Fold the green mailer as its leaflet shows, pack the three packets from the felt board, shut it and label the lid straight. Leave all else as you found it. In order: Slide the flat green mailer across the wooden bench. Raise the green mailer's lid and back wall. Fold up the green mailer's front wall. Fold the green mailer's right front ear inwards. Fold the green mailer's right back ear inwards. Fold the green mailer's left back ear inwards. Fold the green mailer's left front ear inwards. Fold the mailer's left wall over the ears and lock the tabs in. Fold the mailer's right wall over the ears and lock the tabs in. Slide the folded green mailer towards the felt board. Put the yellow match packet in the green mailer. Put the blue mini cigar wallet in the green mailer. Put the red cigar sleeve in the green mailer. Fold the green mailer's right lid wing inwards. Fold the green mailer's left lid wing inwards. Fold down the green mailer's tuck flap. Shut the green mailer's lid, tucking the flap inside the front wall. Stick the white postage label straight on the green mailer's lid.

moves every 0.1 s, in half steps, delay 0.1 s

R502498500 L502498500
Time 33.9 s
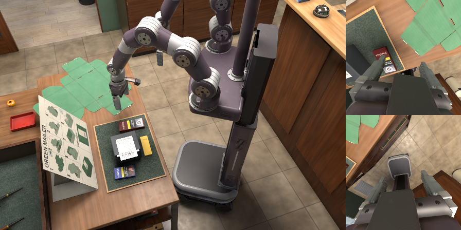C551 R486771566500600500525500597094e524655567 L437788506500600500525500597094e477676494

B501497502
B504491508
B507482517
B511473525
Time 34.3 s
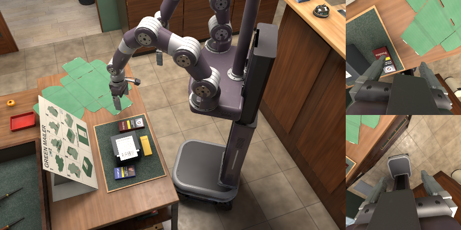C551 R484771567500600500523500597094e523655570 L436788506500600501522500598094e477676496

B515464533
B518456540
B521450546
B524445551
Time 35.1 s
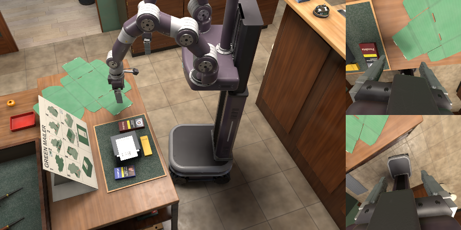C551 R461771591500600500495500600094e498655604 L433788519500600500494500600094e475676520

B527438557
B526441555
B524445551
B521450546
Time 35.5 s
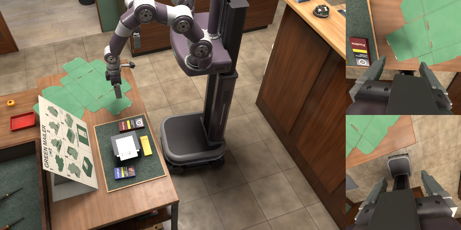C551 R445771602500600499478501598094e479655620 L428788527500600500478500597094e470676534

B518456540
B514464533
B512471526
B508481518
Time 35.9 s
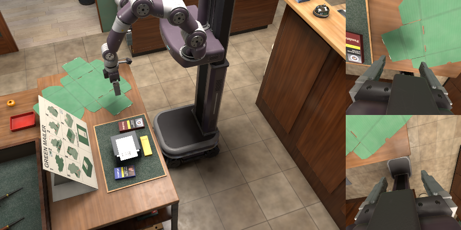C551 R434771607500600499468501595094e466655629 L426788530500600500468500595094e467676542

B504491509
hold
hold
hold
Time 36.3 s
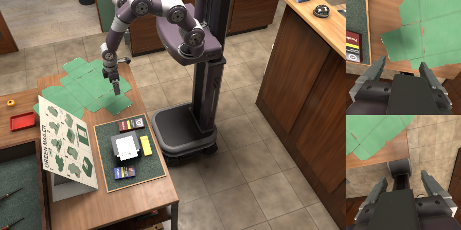C551 R433771607500600500467500594094e464655630 L426788530500600500466500594094e466676543

hold
hold
hold
hold
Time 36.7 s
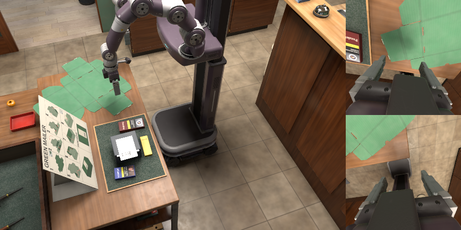C551 R433771607500600500467500594094e464655630 L425788530500600500466500594094e466676543

hold
R459510489498496504500 L497502490498498504500
R413522480497492508484 L489506481497498508485
R395526477497490510500 L483508477495498510500
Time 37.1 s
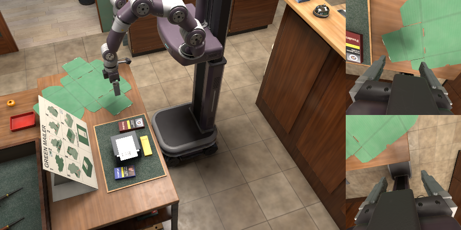C551 R424773605498600498464501593094e458658627 L424789528497600499465500594086e466676542

R393526475495490512467 L483508477495496510479
R395526477495492512500 L487506477495496512500
R397524477495492512484 L489506479495496512485
R397524477495492514500 L489506479495496510500
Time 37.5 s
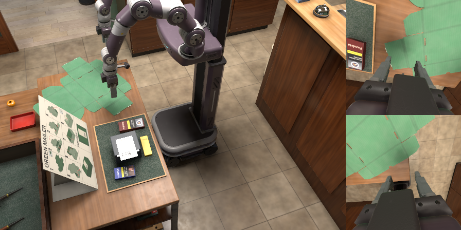C551 R401779599492600495458501591045e445668624 L421791523489599495463500593050e466678540

R395526477495492516485 L487508477495496510486
R393526475493496518500 L485508477495498510500
R393524475491502521492 L485506477495498512485
R395524477490504523500 L485508477497496512500
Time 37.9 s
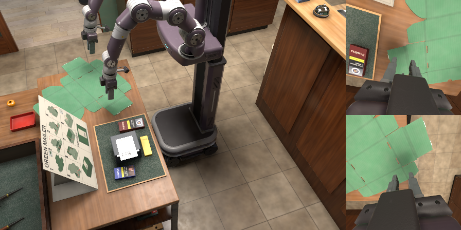C551 R379785594481598490456500590022e434679621 L417793518482598492461500592021e465680537

R395524477490504525492 L487510477497496510488
R397524477488504523500 L485516479495498508500
R395526475488504523494 L483522479496498506491
R400532473488504525500 L481528479
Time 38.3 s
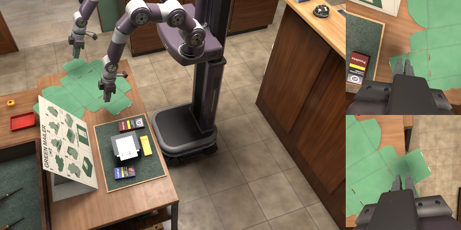C551 R356791588466593484458500591006e425693620 L414797513477597489459500591000e463684535

R408540470488504525494 L479534477500500502500
R424556463488500527500 L479538479
R442566460488498527500 L479536481
R472546474493498518500 L489520487
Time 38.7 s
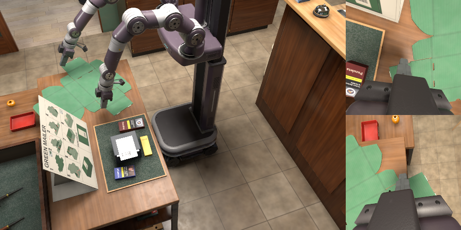C551 R340803580451584478459500591000e420713617 L409805508477597490459500591000e459693531

hold
R502496500
hold
hold
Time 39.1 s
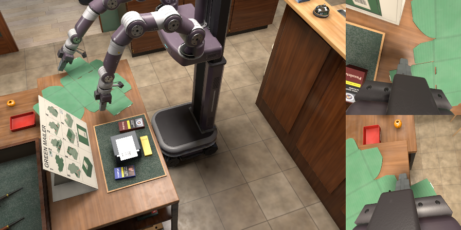C551 R339805579448582476459500591000e420715616 L409806507476597489459500591000e459693531

hold
R505512508 L500512506
R513524515500502502500 L503524510500502500500
R515528515 L505526510
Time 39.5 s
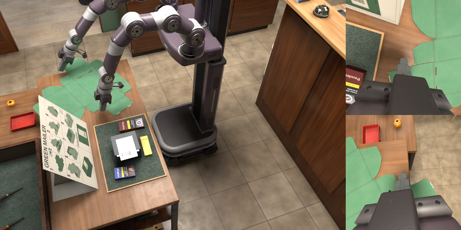C551 R340808581447582477459500591000e419716617 L409809508477597490459500591000e458696531

R511522511 L504520506
R508518507 L504516504
R506516504 L504514504
R504508502
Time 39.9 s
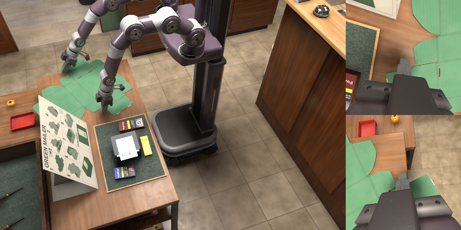C551 R341812582447582477459500591000e419719617 L409813509477597490460500591000e457699531

hold
L502498500
hold
hold
hold
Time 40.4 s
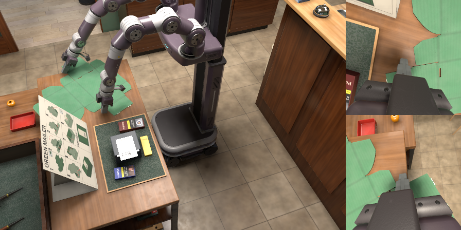C551 R341813582447582477459500591000e419719617 L409813509476597490460500591000e457699531

L502498502
L502496502
L502496502
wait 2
R508500507 L507498508
R515500515500502498500 L513498515500502500500
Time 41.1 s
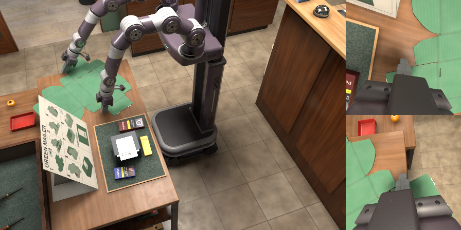C551 R341813582447581477459500591000e419718617 L410813510476597490459500591000e457698531

R536502532500504496500 L519498519498504502500
R557504550502504494500 L525498522498502506500
R567508554503504492500 L527498522497502508500
R567508552503506492500 L527498520498502506500
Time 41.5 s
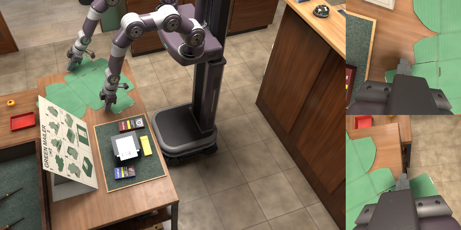C551 R351813590448583478462500592000e421710620 L414813514473596489461500592000e458696533

R567510552503506492500 L523498518498502506500
R567508550505504492500 L523498518498502506500
R569504547505504492500 L527500518498502506500
R573500545503504492500 L527498516498502506500
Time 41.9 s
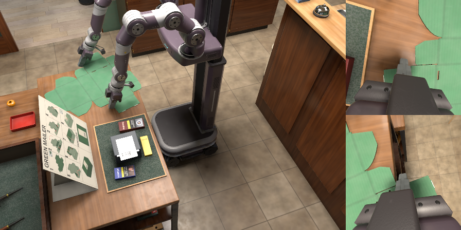C551 R365814601451585482465500594000e423703623 L419813518468594487463500593000e460694535

R575500543503504492500 L527498516498500506500
R576500541502504494500 L527498514498500506500
R576500539502502494500 L527498514498502506500
R578498537502502494500 L527498514498502506500
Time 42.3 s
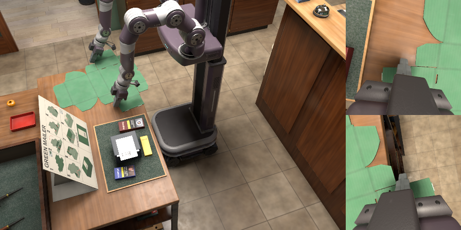C551 R380815610454588484467500594000e426697626 L424813521464592486463500593000e462693536

R578498535502502494500 L527498512497500508500
R576500531500502494500 L529500510
R563500524500502494500 L524500508500500504500
R543500517 L516498507498500504500
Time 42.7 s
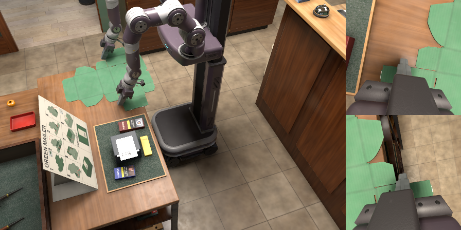C551 R396815617458589486469500595000e429694628 L430813523460590485463500593000e463692536

R522500507 L510500505
R510500503
Re485496491
Re484498493 Le500502500
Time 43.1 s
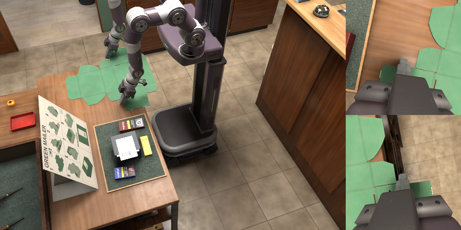C551 R398815618458590486469500595000e429694628 L431813523459590484463500593000e463692537

hold
hold
R492482497495500514500 L494482498495500514500
R484462497488500525500 L490464501490500525500
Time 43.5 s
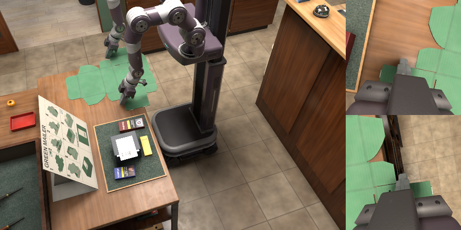C551 R397814617455588485469500595000e428693628 L430812523456588482463500593000e464692537

R482452499471498510500 L510456533
R480452505455494487511 L536456568500502500515
R477452513448490475500 L544458587505504490500
R477452515448490471510 L546464593505504486525
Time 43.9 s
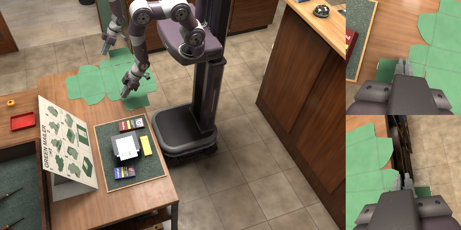C551 R393803617458581459466528590011e426688643 L435802535452586482464500593015e467684547

R477460509448490471500 L546482593505502486500
R480468503448490471513 L546500593505502484519
R482480495448490471500 L546510595507504484500
R481490489448490471514 L548512597507504484520
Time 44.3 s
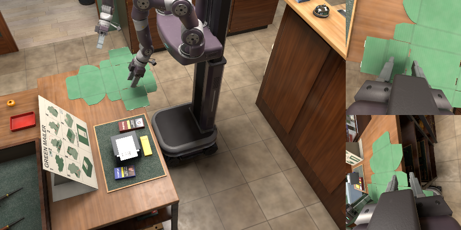C551 R388797618479567429471565570034e420692657 L444801555461591485466501594049e469680564

R481496483446490470500 L548514599507504484500
R483500481446490472515 L548516597507504484519
R483504479448492473500 L546528591507504486500
R481504477448492473531 L545536583505502488505
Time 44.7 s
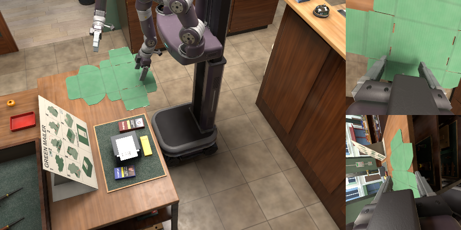C551 R383797614496538408484591538063e414712663 L454805575470595489468501595089e471682582

R481504477448492473500 L531526550505502492500
R483504479450494475500 L513508519
R491502485467496484500 L504500502
hold
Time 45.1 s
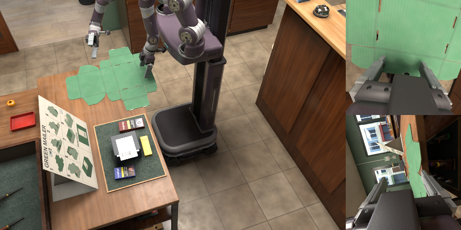C551 R380798610506506400499600506094e413736662 L457809582473596491469500595094e472684588

hold
hold
hold
hold
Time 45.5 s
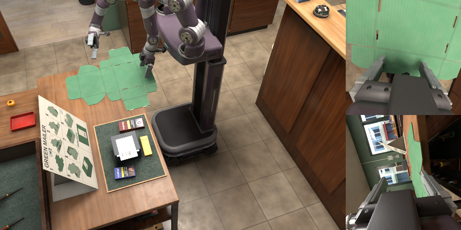C551 R380798610506505400500600505094e413737662 L457809582473596491469500595094e473684588

R504498498
R504496496 L502500498
L502500498
hold
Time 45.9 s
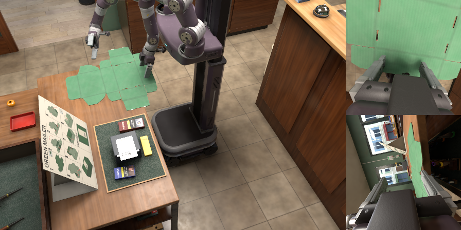C551 R380798610506505400500600505094e413736662 L457809582473596491469500595094e472685588

hold
L500512498
L500526498
L500530498
L500526498
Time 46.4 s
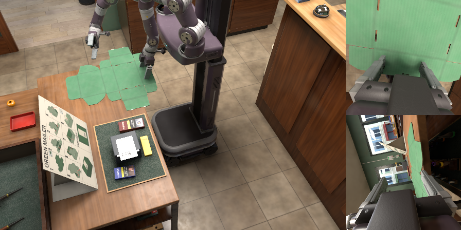C551 R380798610506505400500600505094e413736662 L457813582474596491469500595094e470689588

L500522496
R504498494 L500518496500500500500
R504498462 L500510498
R505498430
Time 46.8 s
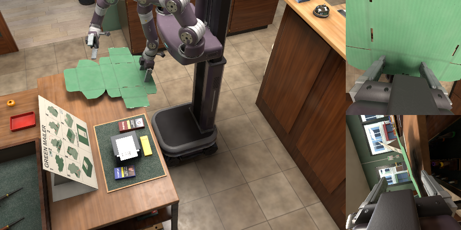C551 R380798609505505400500600505094e413736660 L456818582474596491469500595094e469693589

R504498414
R506498414
R505498426
R506498442 L502498500
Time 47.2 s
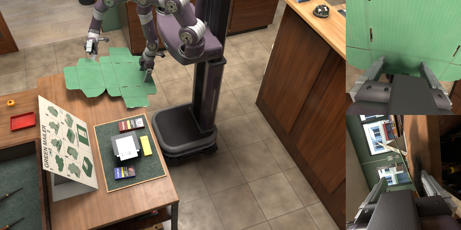C551 R381798591506505400500600505094e412735648 L456818582474596491469500595094e469693589

R504498466 L504490500
L502478500
L484460497498500506500
L458448493495500512500
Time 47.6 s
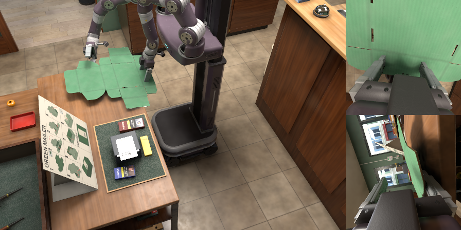C551 R381798585506505400500600505094e412735646 L456814582473596491469500595094e470689588

L429456489493500520500
L405474486490500525500
L399496481490500525500
L409510482491500521500
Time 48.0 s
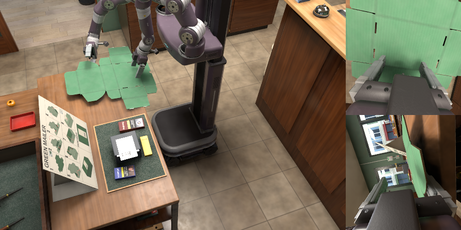C551 R381798585506505400500600505094e412735646 L439807579460590486469501595094e467687585

L447518489
L484520495498500506500
L500520498
L502516500
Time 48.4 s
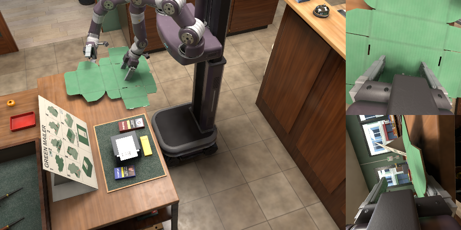C551 R381798585505505400500600505094e412735646 L429811577453587483469502595093e463692585

L504512500
hold
hold
hold
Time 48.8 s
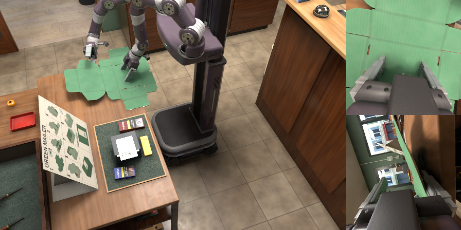C551 R381798585506505400500600505094e412735646 L429812577452586484468500595093e463693585

R508482503486496503500
R517468509473490508482
R535460514472484524500
R549454517475480544479
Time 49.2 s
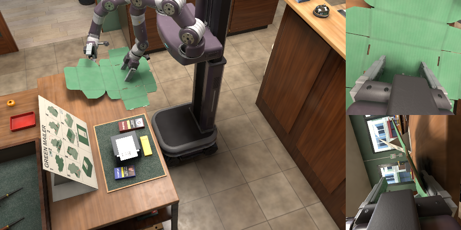C551 R383794587511494401494600493076e412738647 L429811577452586484468500595093e463693585

R563456520476478563500 L504508498496500504500
R571462523477476577489 L504508498493500510500
R577474523482474585500 L504506498493500514500
R577486523488474589494 L504506496493500516500
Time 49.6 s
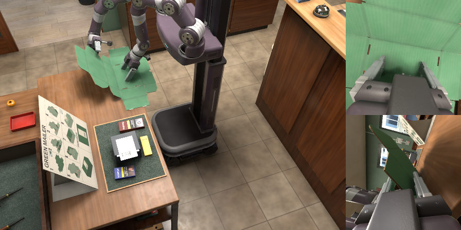C551 R396786591531489405450583474052e412731648 L430812578447583483469500595094e464695587

R575500525490472590500 L502506496491500517500
R571512525492472592496 L504506496491500519500
R563526524494476590500 L504506496491500519500
R555536524494480586497 L504506496491500519500
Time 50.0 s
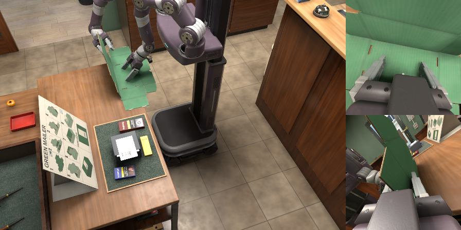C551 R411786596548510413416532457043e413718648 L430811578435573479469500595094e466701593

R547542521495482584500 L504506496491500519500
R539542517493482578500 L504506496491500517500
R523528510497488550500 L504506496493500510500
hold
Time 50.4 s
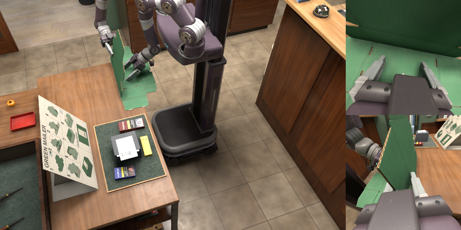C551 R420795601545532417418480447041e416711650 L430811578425561475469500595094e468708597

R502500498502498504500
hold
hold
hold
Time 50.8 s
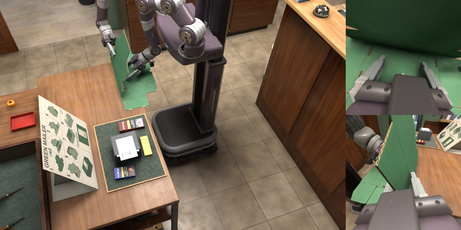C551 R420796601545534418419476446041e416710649 L430811578424560475469500595094e468708597

R506506500497498516500 L506508496496500498500
R514522503493494546500 L506508496496500502500
R518530505490492561500 L506506494496500502500
R516528505488494559500
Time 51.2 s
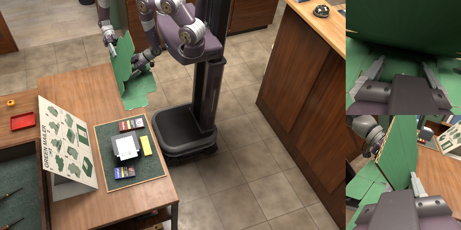C551 R422800602537541417431453445041e417709650 L430811578423558475469500595094e468709598

R512524503489496549500
R510520501491500540500
R508514501494500528496
L502508496
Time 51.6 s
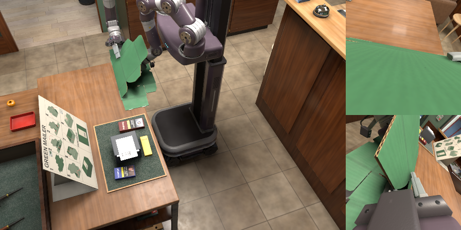C551 R424804602525544414449431449037e419710652 L430811578423558475469500595094e468709598

hold
hold
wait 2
R498492498505500482500 Le435516544
R492476495513502453500 L502508496499500492500
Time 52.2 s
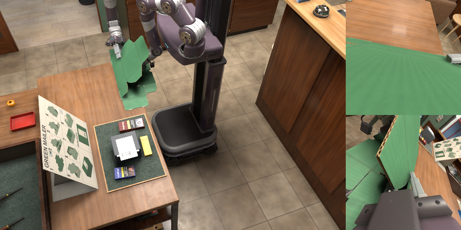C551 R424804602525544414448431449037e419710652 L430811578422558475469500595094e468709598

R484460493517504427503 L502508496501500482500
R479450489518508407500 L500510494506500472500
R473448484517512399500 L502510494508498466500
R465448480514516401500 L502510494508498462500
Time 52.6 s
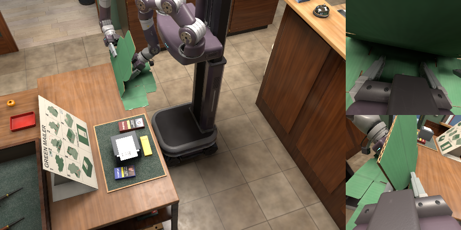C551 R420795601544534417418477447040e415711649 L429811578430568477469500595094e466702593

R455454479510520402500 L504512494509500460500
R445464480510522402500 L504512494509500460500
R439478490514524405503 L504510494508500464500
R434494500522526411500 L504510494506500470500
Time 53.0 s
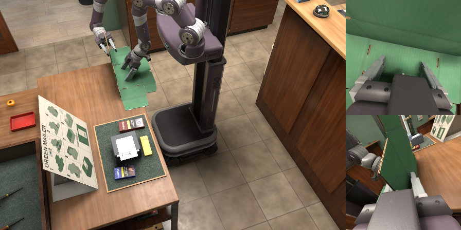C551 R409787597548509413419542460041e412722649 L429812578451586484469500595094e463693584

R442504526525524425500 L504508496503500480500
R464510568526520446500
R482512593527516460500
R496514596528514464500
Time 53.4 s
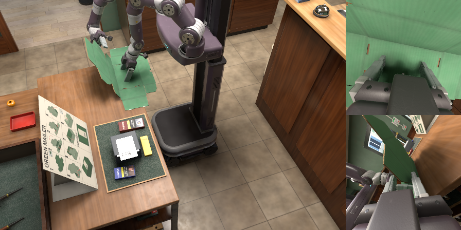C551 R398789607536505407446583484043e413726660 L429812578461591487469500595094e462691582

R513514579530514464495
R534516558530514464500
R551516541530512466485
R560516536530512464500
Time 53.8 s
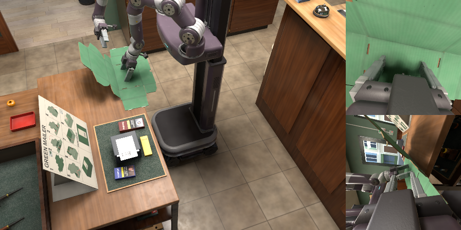C551 R402792622529517406470595507025e416720670 L429812578461591487469500595094e462691582

R568518536524510467485
R578518535516508477500
R588520532505506484494
R598520528495504492500
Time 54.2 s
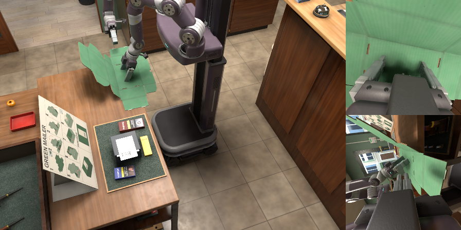C551 R417796630526525407492597523000e420716680 L429812578461591487469500595094e462691582

R601524525482502493500e524550562
R595528520470498492500
R585536514463494490500
R578544507459492489500
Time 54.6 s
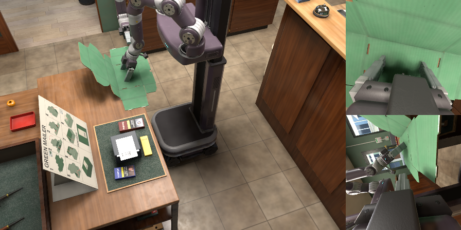C551 R437802636526508404498600508000e426733691 L429812578461591487469500595094e461691582

R564558498459492489500
R549580485463492490500e525590490 Le449502521
R531572480474496492500
R515538485484498497500
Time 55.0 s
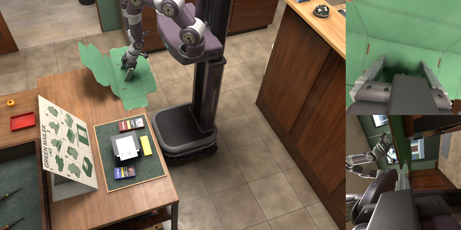C551 R449816635530480407507598482000e432762689 L429812578461591487469500595094e456690584

R507510492
hold
hold
hold
